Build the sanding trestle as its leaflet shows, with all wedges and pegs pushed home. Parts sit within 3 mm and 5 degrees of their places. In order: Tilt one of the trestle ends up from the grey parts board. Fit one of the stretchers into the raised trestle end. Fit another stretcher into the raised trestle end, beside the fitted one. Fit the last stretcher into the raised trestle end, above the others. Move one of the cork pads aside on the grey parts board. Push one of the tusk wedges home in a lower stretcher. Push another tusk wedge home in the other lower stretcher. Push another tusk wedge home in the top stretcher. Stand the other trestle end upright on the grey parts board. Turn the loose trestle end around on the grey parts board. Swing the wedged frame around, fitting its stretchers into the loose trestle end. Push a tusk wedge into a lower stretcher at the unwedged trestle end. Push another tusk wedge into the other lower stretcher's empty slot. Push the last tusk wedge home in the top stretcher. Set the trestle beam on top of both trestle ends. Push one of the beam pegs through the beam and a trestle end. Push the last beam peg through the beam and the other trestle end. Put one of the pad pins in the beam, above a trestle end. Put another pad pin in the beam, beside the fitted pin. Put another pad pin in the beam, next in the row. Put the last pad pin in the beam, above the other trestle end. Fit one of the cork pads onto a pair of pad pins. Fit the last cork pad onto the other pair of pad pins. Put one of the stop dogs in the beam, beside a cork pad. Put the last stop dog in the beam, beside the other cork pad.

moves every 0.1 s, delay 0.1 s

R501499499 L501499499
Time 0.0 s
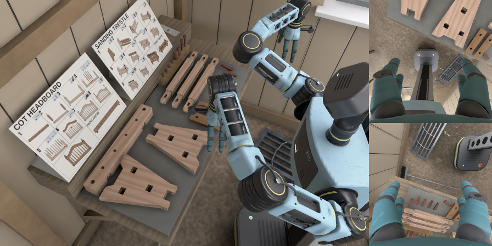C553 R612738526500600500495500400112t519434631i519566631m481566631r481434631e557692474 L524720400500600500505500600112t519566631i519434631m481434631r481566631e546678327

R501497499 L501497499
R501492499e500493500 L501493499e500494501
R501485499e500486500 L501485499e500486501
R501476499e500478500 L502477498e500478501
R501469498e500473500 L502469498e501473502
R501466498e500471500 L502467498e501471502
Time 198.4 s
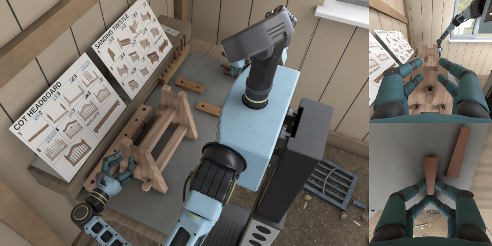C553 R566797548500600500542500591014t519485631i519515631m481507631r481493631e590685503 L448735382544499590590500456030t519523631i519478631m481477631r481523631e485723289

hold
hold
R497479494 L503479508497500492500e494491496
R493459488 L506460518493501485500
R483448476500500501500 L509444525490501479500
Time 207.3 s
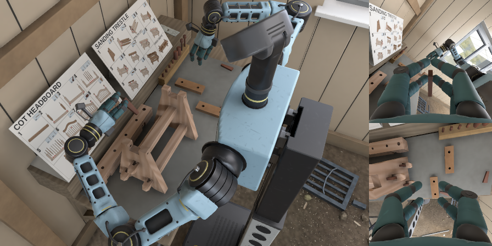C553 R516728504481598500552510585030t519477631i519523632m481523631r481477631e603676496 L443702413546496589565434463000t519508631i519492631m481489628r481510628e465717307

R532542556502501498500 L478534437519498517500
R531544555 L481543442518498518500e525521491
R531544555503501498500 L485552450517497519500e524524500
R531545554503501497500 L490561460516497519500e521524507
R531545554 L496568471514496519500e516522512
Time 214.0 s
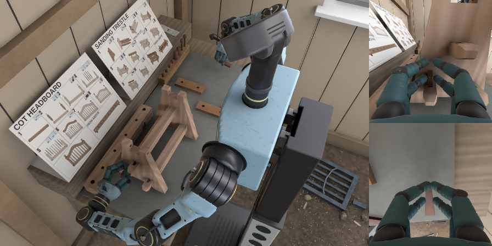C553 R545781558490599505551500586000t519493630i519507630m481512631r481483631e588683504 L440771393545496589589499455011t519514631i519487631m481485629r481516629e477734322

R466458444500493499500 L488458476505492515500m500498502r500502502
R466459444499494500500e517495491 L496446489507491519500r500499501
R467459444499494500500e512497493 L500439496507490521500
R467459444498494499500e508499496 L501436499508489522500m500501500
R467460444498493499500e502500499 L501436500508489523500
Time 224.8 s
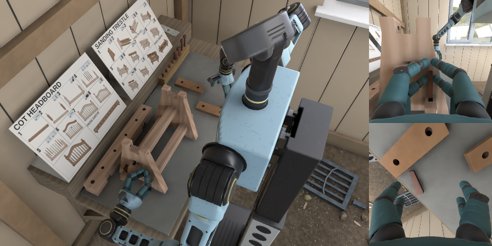C553 R545786507500600500452500588112t519436631i519563631m481564631r481436631e600679498 L461760381545484588589500455000t519508631i519492631m481490628r481511628e502741305

R502535498 L501507500
R501526499
L501503499
hold
hold
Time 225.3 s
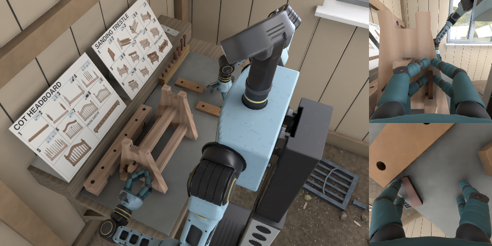C553 R545797506500600500454500589112t519436631i519563631m481564631r481436631e593683502 L462763382545484588589500455000t519508631i519492631m481490628r481511628e502741306

L501500499
hold
hold
Rt500512500i500488500m500488500r500512500 L500502499497501502500
L501504499494501504500e496494496
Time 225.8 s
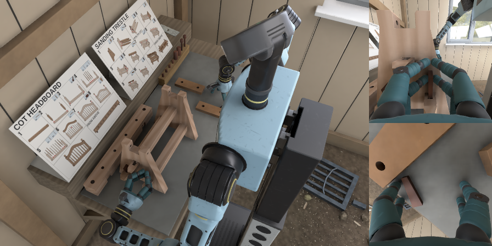C553 R545797506500600500454500589106t519439631i519561631m481561631r481439631e593683502 L462763382545485588589500455000t519508631i519492631m481490628r481511628e502741306

Rt500511500i500489500m500489500r500511500 L501507499493502505500
Rt500511500i500490500m500490500r500511500 L501509500493502504500
Rt500512500i500489500m500489500r500511500 L501513500495501503500
Rt500511500i500489500m500489500r500511500 L501515501
Rt500511500i500489500m500489500r500511500 L501515501
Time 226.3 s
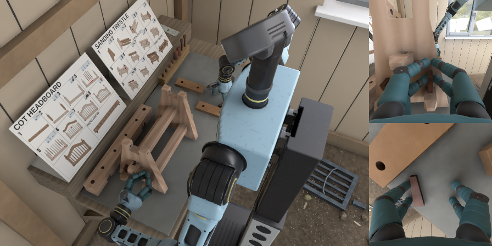C553 R545797506500600500454500589070t519458631i519544631m481544631r481456632e593683502 L462767382547494588588501453000t519508631i519492631m481490628r481511628e500740306

Rt500512500i500489500m500489500r500511500 L501513501
Rt500512500i500489500m500489500r500511500 L501509500
Rt500512500i500488500m500488500r500512500
Rt500505500i500488500m500488500r500512500
Rt500504500i500494500m500495500r500506500
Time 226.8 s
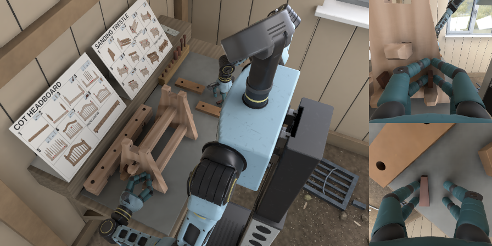C553 R545797506500600500454500589040t519474631i519531632m481531632r481469632e593683502 L462771382547495588588501453000t519508631i519492631m481490628r481511628e500740307

Ri500494499m500494499r500506499
Rt500504499i500495499m500495499r500505499 L501500499
Rt500507498i500490497m500490497r500510497
Rt500509497i500486496m500486496r500514496
Rt500504499i500493498m500493498r500507498
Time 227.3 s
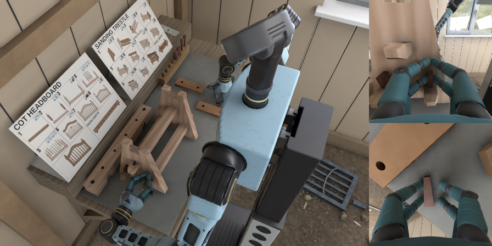C553 R545797506500600500454500589023t519481630i519520630m481521630r481480630e593683502 L462771383547495588588501453000t519508631i519492631m481490628r481511628e500740307

Rt500499501i500502501m500502501r500498501
Rm500504502r500496502
Ri500506502
Rt500494501i500505501m500504501r500496501
Rt500495501i500504501r500496501
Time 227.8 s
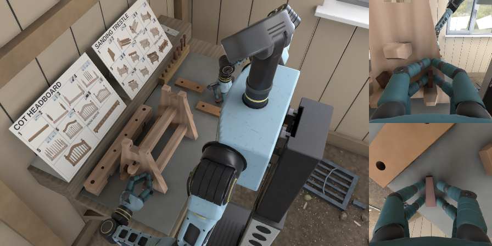C553 R545797506500600500454500589022t519481630i519520630m481520630r481480631e593683502 L462771383547495588588501453000t519508631i519492631m481490628r481511628e500740307

Rm500504501r500496501
Rr500496501
R500499499
R499492498500500501500t500499500
R497483496499500503500r500497500
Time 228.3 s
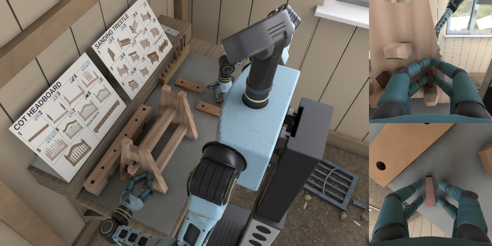C553 R545797506500600500454500589030t519477631i519523631m481524631r481476632e593682502 L462771383547495588588501453000t519508631i519492631m481490628r481511628e500740307

R492479492497500506500m500499500r500500499
R488481487495500510500m500499500r500501500
R488488487495500510500r500502500
hold
hold
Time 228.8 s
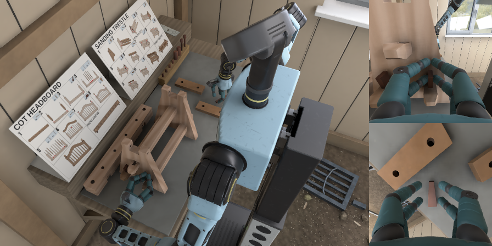C553 R541791503490599495453500589030t519477631i519523631m481523631r481477631e597680500 L462771383547495588588501453000t519508631i519492631m481490628r481511628e500740307

hold
hold
hold
hold
hold
R500499498
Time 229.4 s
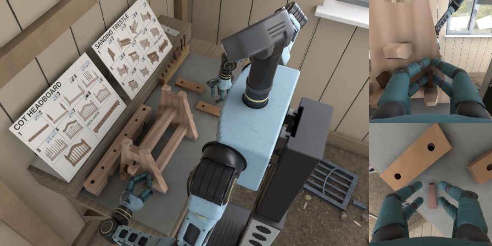C553 R540791502489599494454500589030t519477631i519523631m481523631r481477631e598679500 L462771383547495588588501453000t519508631i519492631m481490628r481511628e500740307

hold
R501499498
hold
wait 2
R499504500503498495500
R498509501505496490500
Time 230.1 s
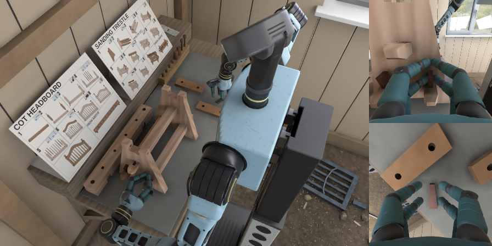C553 R541791502489599494454500589030t519477631i519523631m481523631r481477631e598679500 L462771383547495588588501453000t519508631i519492631m481490628r481511628e500740307

R497516501506496490500
R498520501505497492500
R499517500
hold
hold
